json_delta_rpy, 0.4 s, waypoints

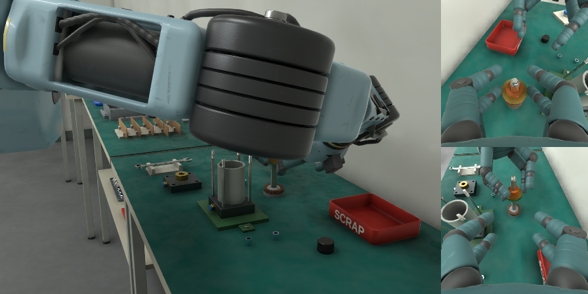R 517 -84 112, 7 81 -58, 100 -9 0, 57, tips 19 -37 131, 19 36 131, -19 37 131, -19 -37 131. L 528 16 97, 28 -77 -57, -94 -34 0, 34, tips 18 25 131, 19 -25 131, -19 -27 131, -19 27 131. Base. Camera 120 -714 359, 35 89 -29, 93 -36 -1

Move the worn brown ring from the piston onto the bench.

{"right": {"position": {"x": 4.2, "y": 54.3, "z": -43.9}, "rotation": {"roll": 0.0, "pitch": -0.1, "yaw": 0.0}, "grip": 0.52, "thumb": {"thumb_x": 0.0, "thumb_y": -0.2, "thumb_z": 0.0}, "index": {"index_x": 0.0, "index_y": 0.3, "index_z": 0.0}, "middle": {"middle_x": 0.0, "middle_y": 0.3, "middle_z": 0.0}, "ring": {"ring_x": 0.0, "ring_y": -0.3, "ring_z": 0.0}}, "left": {"position": {"x": -4.7, "y": 11.1, "z": 59.9}, "rotation": {"roll": -0.1, "pitch": 0.5, "yaw": 0.1}, "thumb": {"thumb_x": 0.1, "thumb_y": 0.2, "thumb_z": 0.0}, "index": {"index_x": 0.0, "index_y": -0.2, "index_z": 0.4}, "middle": {"middle_x": 0.0, "middle_y": 6.0, "middle_z": -1.0}, "ring": {"ring_x": 0.0, "ring_y": -7.2, "ring_z": -1.0}}, "base": {"forward": 0.3, "left": 0.1, "turn_left": 0.0}}
